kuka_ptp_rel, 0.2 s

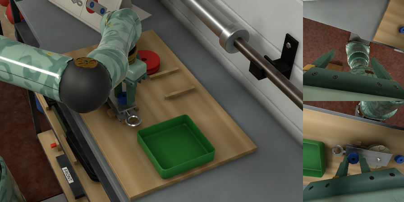R joints 102 62 -106 117 -122 89 9, 442 -282 73, 3 3 -100, -35 94 1, 31. L joints 119 43 -95 140 137 -102 127, 316 146 201, 0 0 -100, 0 -100 0, 110. Torso joints 290. Camera 14 -1128 909, 38 64 -67, 86 -50 2

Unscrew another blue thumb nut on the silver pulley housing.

R: PTP_REL {A1 3.72, A2 -0.82, A3 -4.30, A4 0.04, A5 1.69, A6 -1.98, A7 -24.91}
R: GRIP(0.3)
L: PTP_REL {A1 0.35, A2 -0.04, A3 0.12, A4 -0.06, A5 0.41, A6 -0.09, A7 0.02}
SET_torso({t1 -1.7})
